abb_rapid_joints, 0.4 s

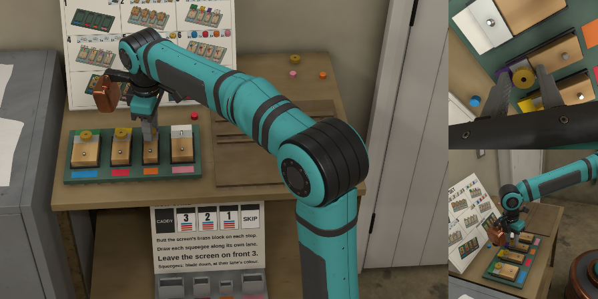R joints -16 4 100 0 76 -41, 673 177 52, 0 0 -100, -84 55 0, 34. Camera -591 485 1211, 68 -26 -69, -37 -93 -1
MoveAbsJ [-16.1,4.5,99.7,-0.1,75.7,-40.6], vmax, fine, tool0;
g_MoveTo 34.2;

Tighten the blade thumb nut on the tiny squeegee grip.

MoveAbsJ [-16.2,4.5,99.6,-0.2,75.6,-98.6], vmax, fine, tool0;
